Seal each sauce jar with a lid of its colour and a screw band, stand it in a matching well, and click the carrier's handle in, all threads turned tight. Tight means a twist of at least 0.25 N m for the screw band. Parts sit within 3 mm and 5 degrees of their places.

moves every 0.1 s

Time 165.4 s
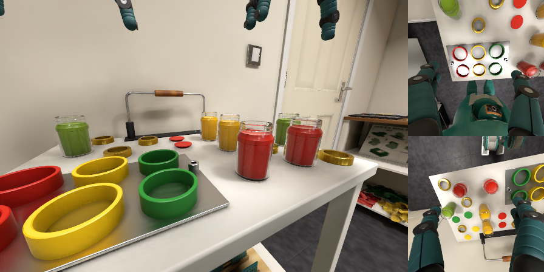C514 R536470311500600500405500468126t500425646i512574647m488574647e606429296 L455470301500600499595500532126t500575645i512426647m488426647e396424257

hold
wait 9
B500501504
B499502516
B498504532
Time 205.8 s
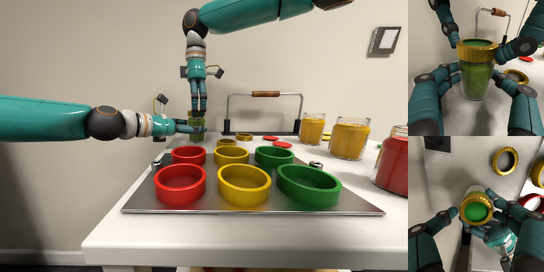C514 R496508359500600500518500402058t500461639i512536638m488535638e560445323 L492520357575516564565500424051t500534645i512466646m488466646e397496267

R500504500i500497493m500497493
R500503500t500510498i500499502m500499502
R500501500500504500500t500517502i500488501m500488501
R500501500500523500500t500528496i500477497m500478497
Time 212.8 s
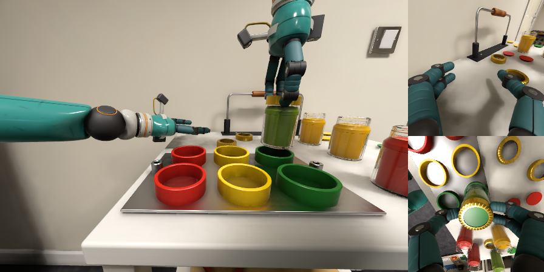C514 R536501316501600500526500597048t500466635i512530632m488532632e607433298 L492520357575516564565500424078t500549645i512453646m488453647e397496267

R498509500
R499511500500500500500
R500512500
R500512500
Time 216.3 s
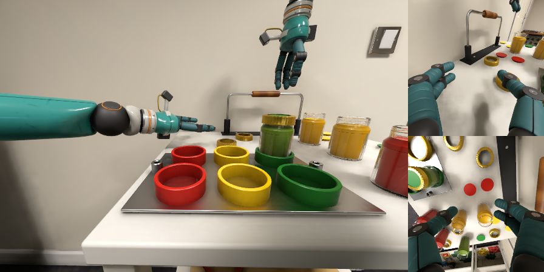C514 R561487353500600499522501597065t500458642i512541643m488541642e609436297 L499517355582516555556500417078t500549645i512453646m488453647e401498269

R534487551 L550476488500527500500
R532489548501498499500 L551474487500527500500
R527491542 L545478488500524500500
R516495525 L527486492500515500500
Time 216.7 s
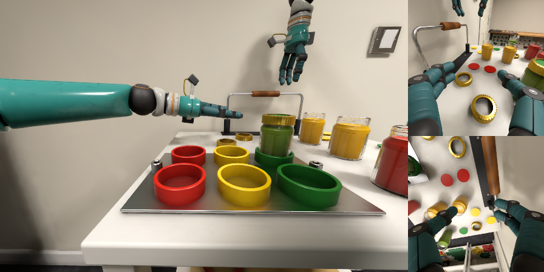C514 R575482372500600499520501598065t500458642i512541643m488541642e601435304 L520506349597516521521500402078t500549645i512453646m488453647e418497278

L510496497
R499499501
hold
hold
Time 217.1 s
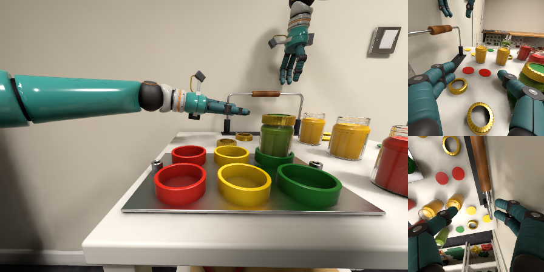C514 R577481375500600500520500598065t500458642i512541643m488541642e599435305 L522505348597516516516500401078t500549645i512453646m488453647e421497279

hold
hold
B500499500
B498494500
L500500500 B496488501
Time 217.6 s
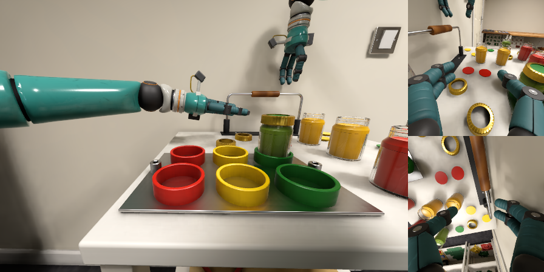C514 R577481375501600500520500598065t500458642i512541643m488541642e599435305 L522505348597516516516500401078t500549645i512453646m488453647e421497279

B494482501
B492477501
B490472502
B489468502
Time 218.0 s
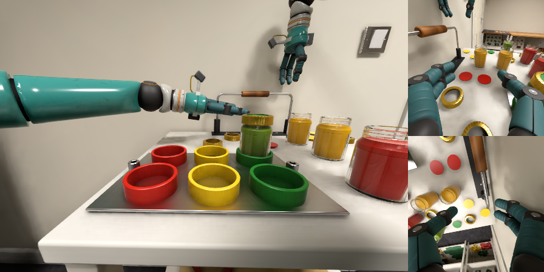C514 R577481375501600500520500598065t500458642i512541643m488541642e598435305 L522505348597516516516500401078t500549645i512453646m488453647e419497279

B489466502
B488465502
B488465503
B488466503
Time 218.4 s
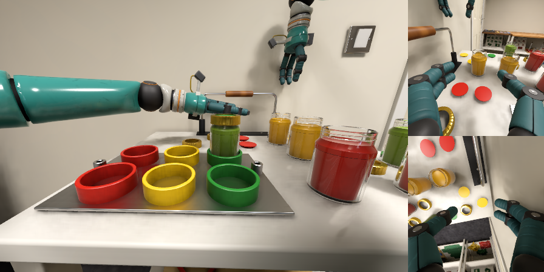C514 R577481375500600500520500598065t500458642i512541643m488541642e598435305 L522505348597516516516500401078t500549645i512453646m488453647e419497280

B489468502
B490471501
B492475501
B494481501
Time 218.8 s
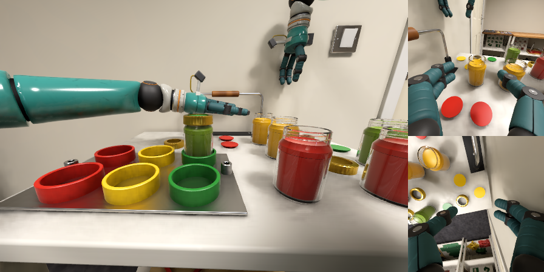C514 R577482375500600500520500598065t500458642i512541643m488541642e598435305 L522505348597516516516500401078t500549645i512453646m488453647e419497279

B496486501
B497492501
hold
hold
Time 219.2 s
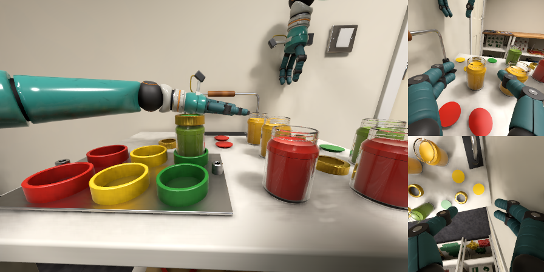C514 R577481375500600500520500598065t500458642i512541643m488541642e599435305 L522505348597516516516500401078t500549645i512453646m488453647e420497279

hold
hold
hold
hold
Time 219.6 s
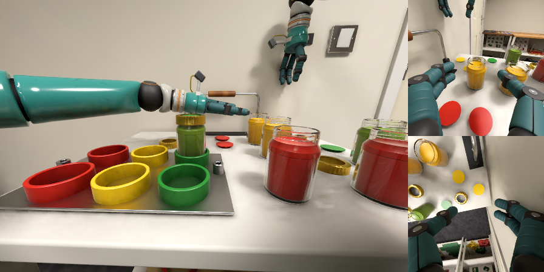C514 R577481375500600500520500598065t500458642i512541643m488541642e599435305 L522505348597516516516500401078t500549645i512453646m488453647e421497279

hold
R500514501500503500500t500502497i500497495m500497495
R500530503500506500500t500505493i500496493m500495493
R501544504500508500500t500507496i500498500m500498500
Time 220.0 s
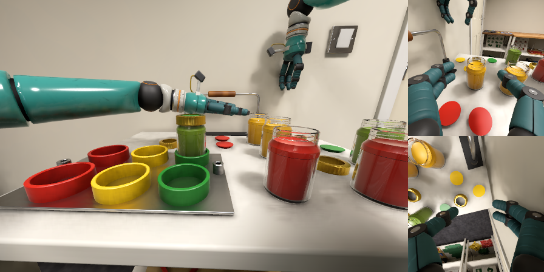C514 R576489375501600501525499597057t500461638i512534638m488536638e600437306 L522505348597516516516500401078t500549645i512453646m488453647e421497280

R501551507500509501500t500516496i500491499m500490499 L500502501
R502554508499509501500t500525492i500483496m500481496 L501511501
R501552508498509501500t500527489i500480492m500476492e495512508 L501521501
R501543507498508500500t500518492i500488494m500483494 L501524501
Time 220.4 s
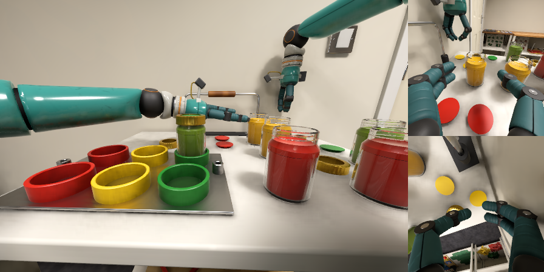C514 R577510377500600501538499593012t500487629i512515634m488518634e602442307 L522511348597516516516500401078t500549645i512453646m488453647e422499279

R500533506499506500500t500482504i500512495m500508496 L500521501
R500520504t500474507i500528502m500520503 L501513500
R501508504498501501500t500475506i500533503
Ri500533503
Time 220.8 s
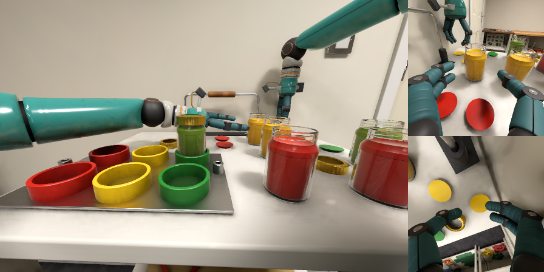C514 R576517376500600502541498591047t500466635i512525635m488533635e602445308 L523515348597516516516501401078t500549645i512453646m488453647e423503278

Ri500530500
Ri500528498
R504499510498501500500i500526497
Ri500524496
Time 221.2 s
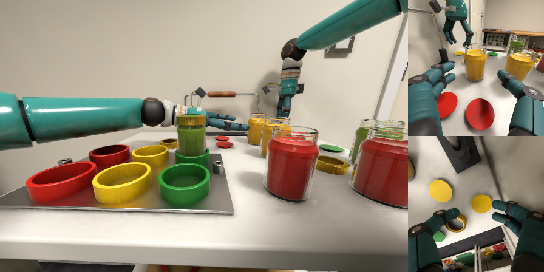C514 R576518376501600502541498591055t500463635i512535637m488536636e602445308 L523515348597516516516501401078t500549645i512453646m488453647e423503278

Ri500523495
hold
hold
Ri500522495 L500503504
L501503505
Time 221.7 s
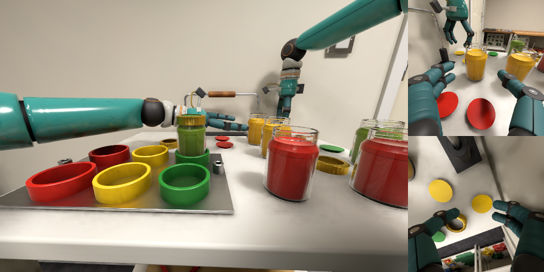C514 R576518375501600502541498591056t500463635i512536636m488536636e602445308 L522515349597516516516501401078t500549645i512453646m488453647e424503278

L501503504
Ri500521495
hold
hold
R511505517i500521495 L512507504499501500500
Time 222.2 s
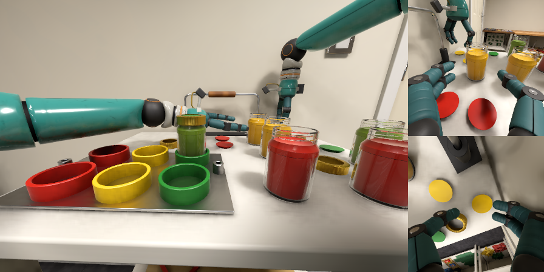C514 R576518375501600502541498591056t500463635i512536636m488536636e603445308 L523515349597516516516501401078t500549645i512453646m488453647e424503278

R516514520 L523512505
R501503503499500500500 L498501504500500500500
R501502503497501500500 L486498505
hold
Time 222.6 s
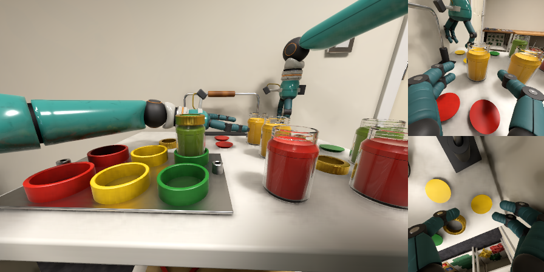C514 R576519374502600507541493591061t500463635i512547634m488536636e605445305 L523516349597516516516500401078t500549645i512453646m488453647e425503278

Ri500507498
Ri500505499
R502500507495500501500i500502500
R503498502492499501500i500500501
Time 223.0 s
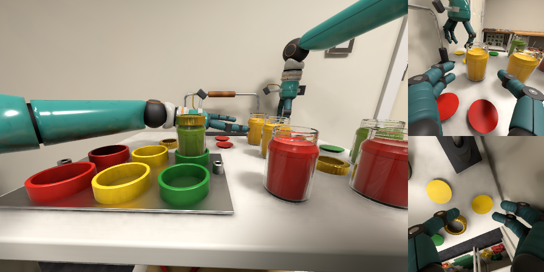C514 R576519375501600507542494591061t500463635i512548634m488536636e605445306 L523516349598515516516501401078t500549645i512453646m488453647e426504278

R504497496488499502500i500498501
R504497493490496502500i500496501
R504496493494490501500i500494501
R503494495498475501500i500491501
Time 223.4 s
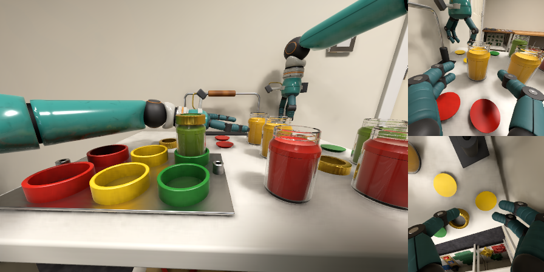C514 R577517372499600497535503594060t500463635i512544635m488536636e604445306 L523516349598516516516500401078t500549645i512453646m488453647e425503278

R503495498499459501500i500492501e500498499
R503498500500451502500e500499500
R502500502500449502500
R503501504500448502500 L500500500
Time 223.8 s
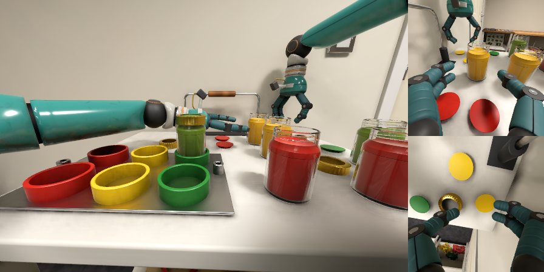C514 R578516371499600496469504595056t500463635i512537636m488536636e605445306 L523516349598516516516500401078t500549645i512453646m488453647e426503278

R502500506500448502500i500499500
R502500511501449502500e493501505
R502501514501449502500
R502502514501452502500
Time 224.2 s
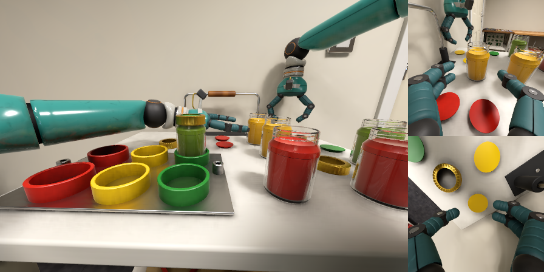C514 R579516376499600496412501548056t500463635i512536636m488536636e602447308 L523516349598516516516500401078t500549645i512453646m488453647e426503278

R502503512500458502500
R502502507500474501500
R500500502501490500500
hold
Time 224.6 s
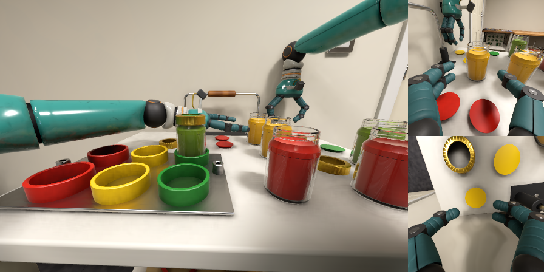C514 R580517379499600495400500509056t500463635i512536636m488536636e599449311 L523516349598516516516500401078t500549645i512453646m488453647e426503278

hold
hold
R500501500503500500500
R500500500505500500500
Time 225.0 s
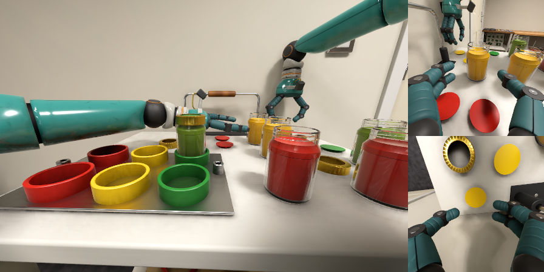C514 R580517379499600497400499509056t500463635i512536636m488536636e600449310 L523516349598516516516500401078t500549645i512453646m488453647e426503278

R501499499504500500500
hold
hold
hold
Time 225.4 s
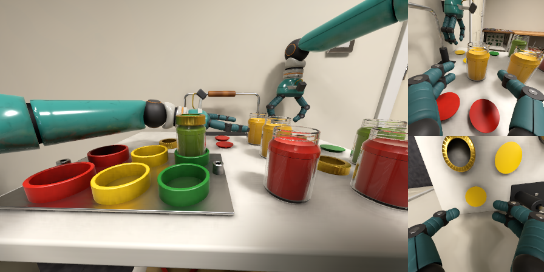C514 R580517379499600501400499509056t500463635i512536636m488536636e602448308 L523516349598516516516500401078t500549645i512453646m488453647e426503278

hold
R499512498 L510504500
R499523496 L520508501499500501500
R500525496 L527508502
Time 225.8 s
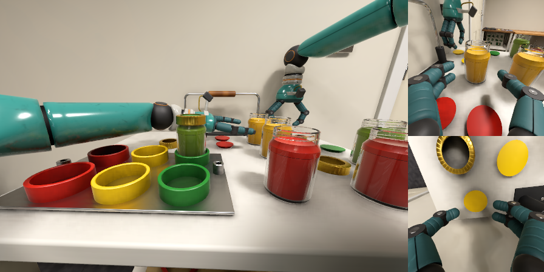C514 R580523378499600501400499509056t500463635i512536636m488536636e603450308 L529518350597516516516500401078t500549645i512453646m488453647e429504278

R500521497e500503501 L526505503
R499518498 L522502502
R499514499 L516500502
R500508499 L509500502
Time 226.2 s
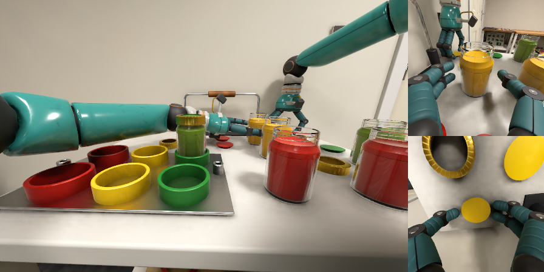C514 R580530377500600501400500509056t500463634i512536636m488536636e603452309 L537519351597516516516500401078t500549645i512453646m488453647e438503280

R500502500
hold
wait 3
Rt500499501 L500499498
hold
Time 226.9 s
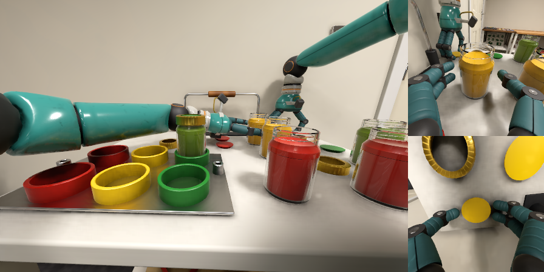C514 R580530377500600501400500509056t500463634i512536636m488536636e603452309 L538519350597516516516500401078t500549645i512453646m488453647e439503280

hold
hold
R500502500t500503498i500495495m500495495 Lt500494500i500506500m500506500
Rt500505496 Lt500488500i500512500m500512500
R500503500t500505495i500495495 Li500512500m500512500
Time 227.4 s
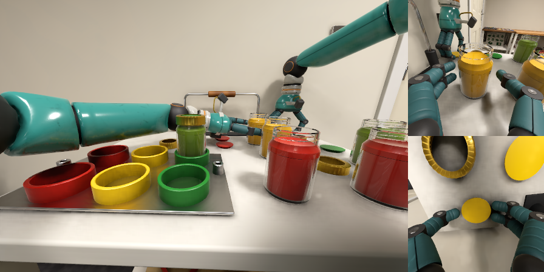C514 R580530377500600501400500509050t500465633i512532633m488532633e603452309 L538519350597517516516500401069t500544645i512457646m488458647e438503280

Rt500503497i500496498m500497498 Lt500488500i500512500m500512500
Ri500496499m500497499 Lt500498500i500501500m500501500
Rt500498503i500495500m500494500 Lt500497500i500502500m500502500
Rt500497504i500501500m500495500 Lt500494499i500504499m500504499
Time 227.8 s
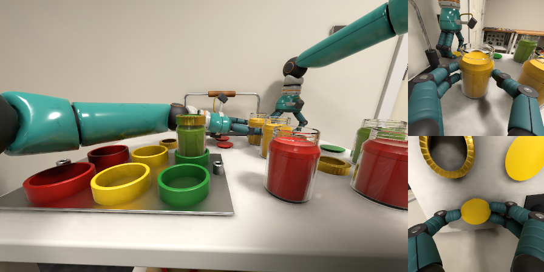C514 R580530377499600501400499509045t500467630i512529631m488529631e603452309 L538519350597517516516500401056t500537645i512464647m488464647e438503280

Ri500501500m500498500 Li500505499m500505499
Rt500503498i500499499m500500499 Lt500491499i500508499m500508499
Rt500506497i500496499m500499499 Li500508499m500508499
Rt500508496i500495499m500498499
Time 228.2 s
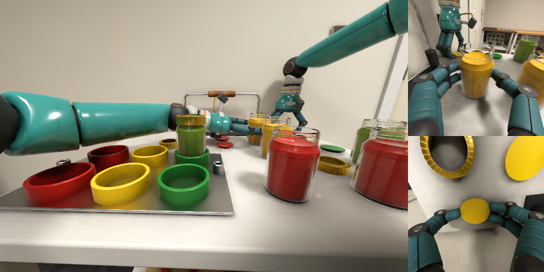C514 R580530377500600501400499509044t500467631i512528630m488527631e603452309 L538519350597517516516500401053t500535645i512465646m488465646e438503280

Rt500506498m500497499 Lm500508499
Rt500505498i500496499m500496499
R500502500t500502499i500498500m500498500
R500503500
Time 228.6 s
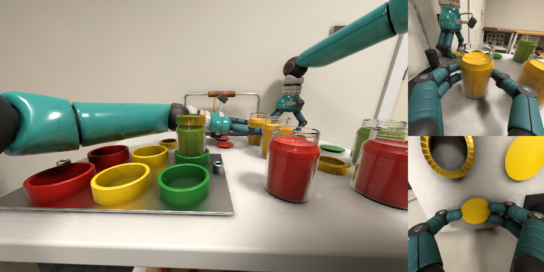C514 R580530377499600501400499509042t500468630i512527630m488527630e603452309 L538519350597517516516500401053t500536645i512465646m488465646e438503280

R500504500
hold
R500504500
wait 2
R500496500
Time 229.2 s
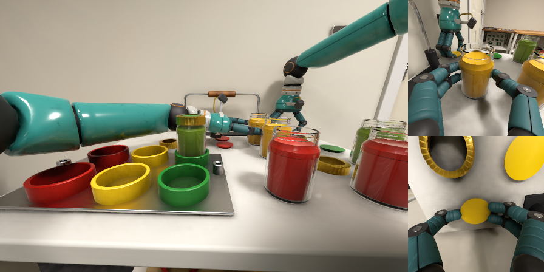C514 R580530377499600501400499509042t500468630i512527630m488527630e603452309 L538519350597517516516500401053t500536645i512465646m488465646e438503280

R499488499
R494480497
R488475493
R481473489500499500500
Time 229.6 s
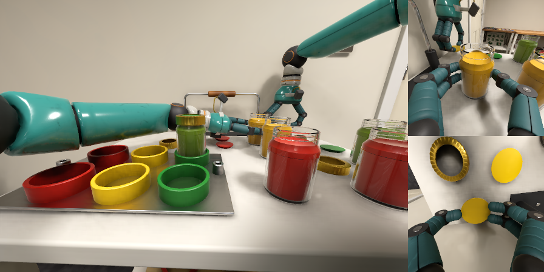C514 R576521375499600501400499508042t500468630i512527631m488527631e604449308 L538519350597517516516500401053t500536645i512465646m488465646e438503280

R475472485500498500500
R467472481499498499500e498487497
R461471478499498499500e495486499
R455472475499498500500e492486501
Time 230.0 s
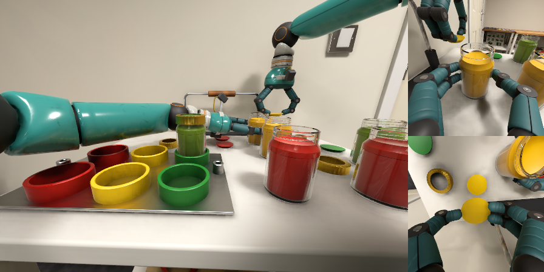C514 R561509367500600501400500505042t500468630i512527631m488527631e603444306 L538519350597517516516500401053t500536645i512465646m488465646e438503280

R453474473499497500500
R454480473
R459488476500498500500
R470499483499498500500
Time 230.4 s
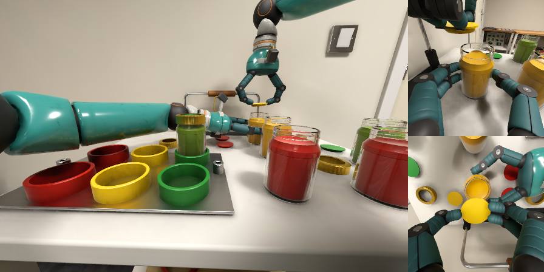C514 R542502356500600501400500502042t500468630i512527631m488527631e599440308 L538519350597517516516500401053t500536645i512465646m488465646e438503280

R481506489
R492506495
R498502499
hold
hold
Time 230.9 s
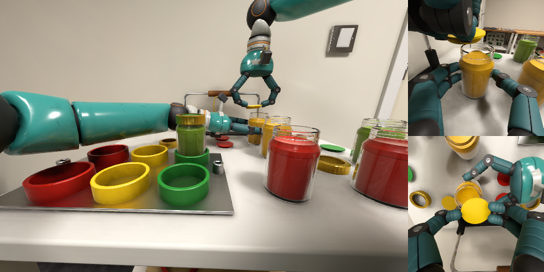C514 R539504355500600500400500501042t500468630i512527631m488527631e597440309 L538519350597517516516500401053t500536645i512465646m488465646e438503280

hold
R505502495
R509503490
R509504490
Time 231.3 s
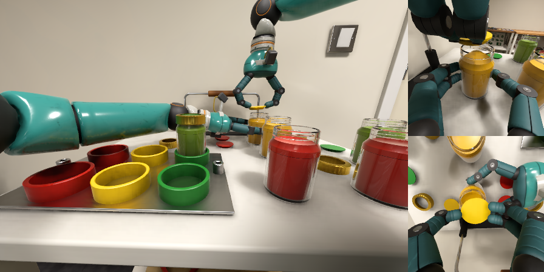C514 R541504352500600500400500501042t500468630i512527631m488527631e599440308 L538519350597517516516500401053t500536645i512465646m488465646e438503280

R506505494
R503506497
R501506499
R500506500e500497499
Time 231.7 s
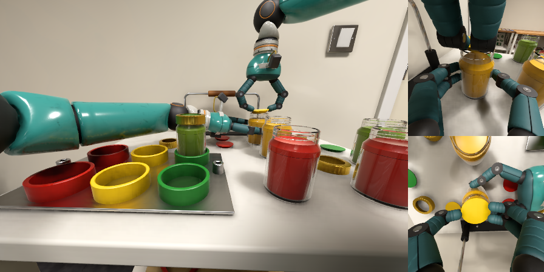C514 R542507351500600500400500501042t500468630i512527631m488527631e601441307 L538519350597517516516500401053t500536645i512465646m488465646e438503280

R500506500e499498500
R499503500
hold
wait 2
Rt500501500m500499500
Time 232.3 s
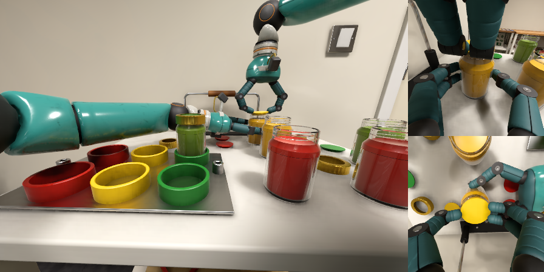C514 R542508351500600500400500501042t500468630i512527630m488527630e601441307 L538519350597517516516500401053t500536645i512465646m488465647e438503280

Rt500501500i500499500m500499500
Rt500498502i500502500m500502500
Rt500498504i500503500m500503500
Rt500496506i500505500m500505500
